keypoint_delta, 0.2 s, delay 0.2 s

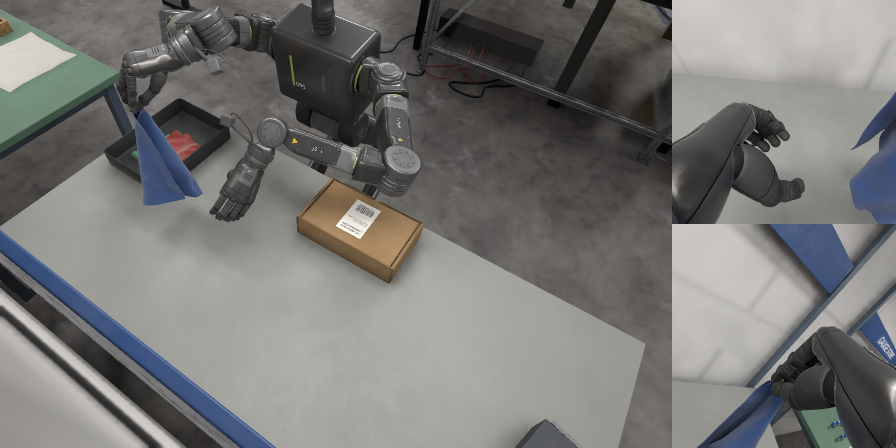R -394 605 741, -48 85 -24, -76 -53 -38, 0, tips 15 40 125, 21 51 126, 4 49 126, -13 47 122, -27 49 109. L -260 861 698, -57 82 8, 14 0 99, 50, tips 15 -15 125, 21 -80 125, 4 -79 125, -13 -80 122, -28 -82 109. Base. Camera 1883, 2 80 59, 100 -3 0

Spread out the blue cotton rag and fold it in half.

Rt505534483i498478490m500491495r500501500l500500500 L500500500501500504500500495t500500500i500501499m500499501r500500500l500500500 B500500500
